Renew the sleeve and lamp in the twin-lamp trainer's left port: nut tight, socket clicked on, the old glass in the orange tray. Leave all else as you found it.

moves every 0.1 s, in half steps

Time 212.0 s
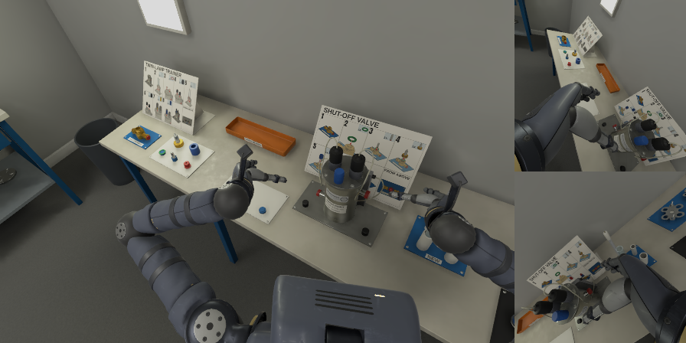C548 R581667369459548577590536525096t515488623i521606624m504606625r487607622l472604602e636677292 L488651384568556548567480428096t515512623i521394624m504394625r487393622l472396602e403657349

hold
R500496500 L500496500
R500484500e500484500 L500484500e500486500
R500470500e500470498 L500470500e500468500
R500458498e500458498 L500458498e498456500
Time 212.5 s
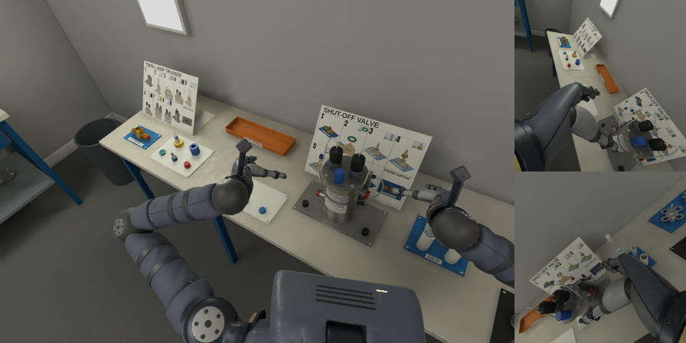C548 R581662369459548577590536525096t515488623i521606624m504606625r487607622l472604602e636673293 L488647384568556548567480429096t515512623i521394624m504394625r487393622l472396602e403654349

R500450498e500452502 L500450498e502452500
R500446500e499452506 L500448498e504456503
R500456500e499460504 L500458500e504462503
R500466500e500466500 L500464502e500466500
R500470500e500468498 L500468500e500468500
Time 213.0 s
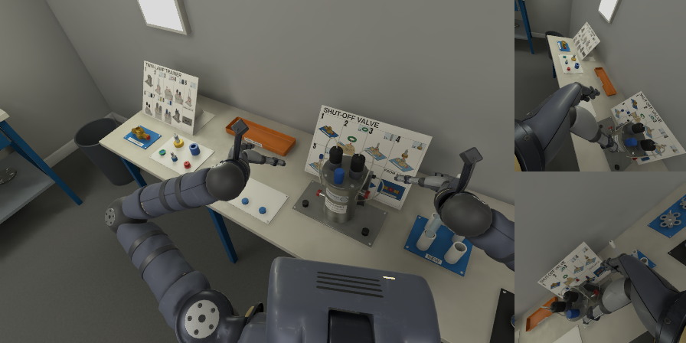C548 R581650369459549577590536525096t515488623i521606624m504606625r487607622l472604602e636662293 L488635384568556548567480429096t515512623i521394624m504394625r487393622l472396602e404642349

R500466500e500466498 L500466500e500466500
R500458498e500460500 L500460500e500458500
R500458500e500460500 L500458500e498458500
R500460500e500458500 L500458498e500458500
R500464500e500462498 L500464498e498462500
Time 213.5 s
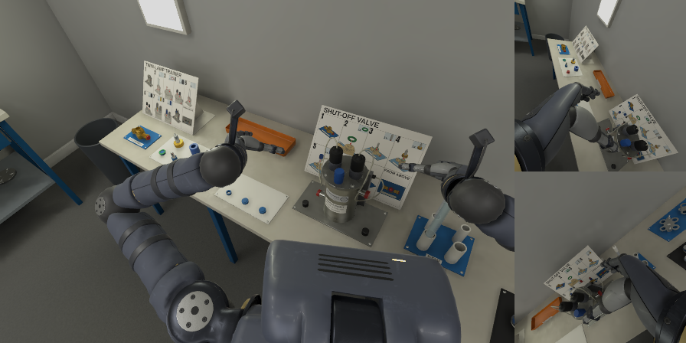C548 R581639369459548577590536525096t515488623i521606624m504606625r487607622l472604602e636651293 L488624384568556548567480428096t515512623i521394624m504394625r487393622l472396602e404631349

R500474500e501468494 L500474500e495466495
R500488500 L500488500
L500498500
R500500500
hold
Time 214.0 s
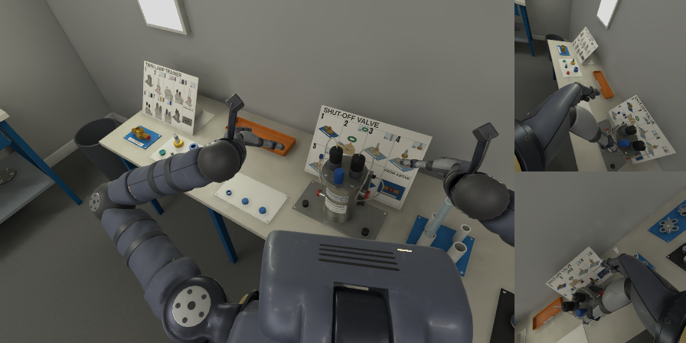C548 R581637369459549577590536525096t515488623i521606624m504606625r487607622l472604602e636647292 L488621384568556548567480429096t515512623i521394624m504394625r487393622l472396602e403627349

hold
hold
B500500505
B501500513
B501500524
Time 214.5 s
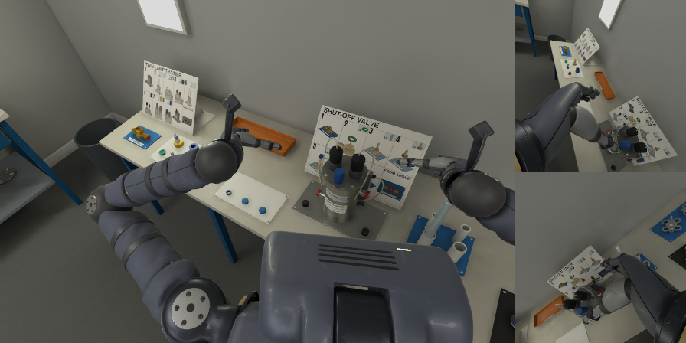C548 R579636371457548576589536527096t515488623i521606624m504606625r487607622l472604602e636647295 L485621384566556550569481430096t515512623i521394624m504394625r487393622l472396602e402627347

L496500501 B502500534
R496498501 B502500544
B503500552
B503500559
R498500500 L498500498 B503500565
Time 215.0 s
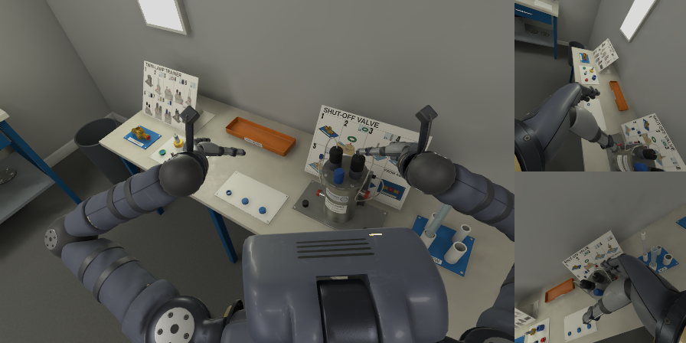C548 R555636384443548567582536544096t515488623i521606624m504606625r487607622l472604602e627647318 L461621379556556561581480444096t515512623i521394624m504394625r487393622l472396602e387627329

B503500571
B504500575
B504500578
L498500500 B504500579
R500500500 B504500579
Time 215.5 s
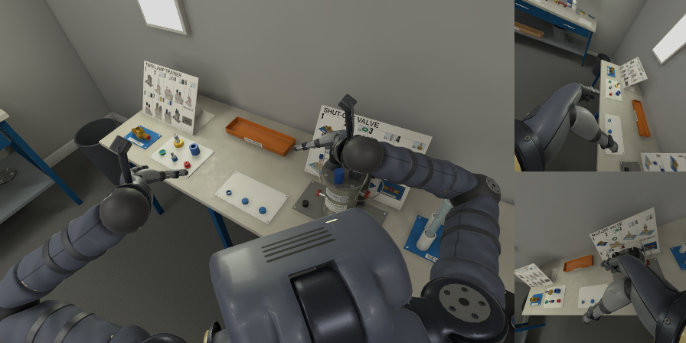C548 R516636394427549547566536565096t515488623i521606624m504606625r487607622l472604602e604647351 L427621362536556575593480470096t515512623i521394624m504394625r487393622l472396602e371627293

B504500578
B504500576
B504500571
B503500566
B503500559
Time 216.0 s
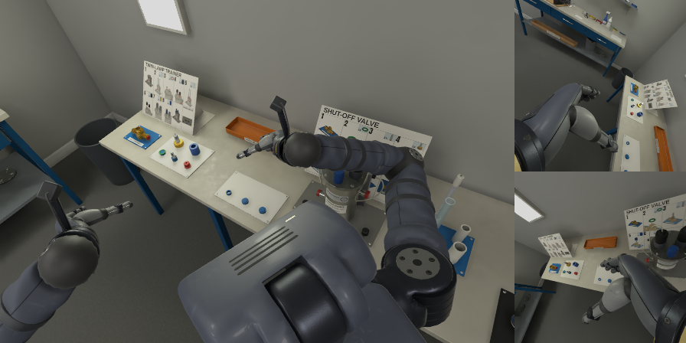C548 R478636393416549526546536581096t515488623i521606624m504606625r487607622l472604602e573647376 L401621338514556582598480497096t515512623i521394624m504394625r487393622l472396602e366627256

L502498500 B503500552
B502500543
B501500534
R504498501 L504500501 B501500524
B501500515
